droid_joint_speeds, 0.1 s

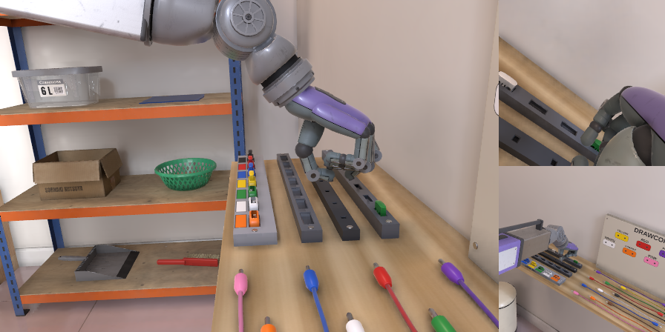R joints -20 76 159 -10 -39 17, 743 250 44, 1 1 -100, 99 16 2, 0, tips 17 34 104, 19 62 105, 7 37 86, -8 32 78, -18 32 70. Torso joints 697. Base. Camera 740 -242 212, -22 94 -28, 98 21 -5

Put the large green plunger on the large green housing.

[0.15, -0.03, 0.098, 0.14, 0.05, -0.23, 1.00, 0.000, 0.000, 0.000, 0.000, 0.000, 0.000, 0.000, 0.000, 0.000, 0.000, 0.000, 0.000, 0.000, 0.000, 0.000, 0.000, 0.000, 0.000, 0.00]
